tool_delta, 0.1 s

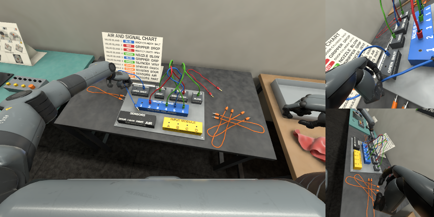R 469 406 214, 1 100 1, -64 0 77, 10, tips 17 28 107, 26 65 109, 6 44 75, -13 40 67. L -241 633 576, -4 100 4, -77 0 -64, 0, tips 18 -37 108, 24 -51 110, 6 -45 64, -14 -42 56. Base. Head 0 57. Camera 715, 0 84 54, 100 0 0

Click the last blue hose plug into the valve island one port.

R500500500500500500501t500499500i500500500m500500499r500499501 L508500463501493503500t501493497i500508495m500500500r500500500 B500500500
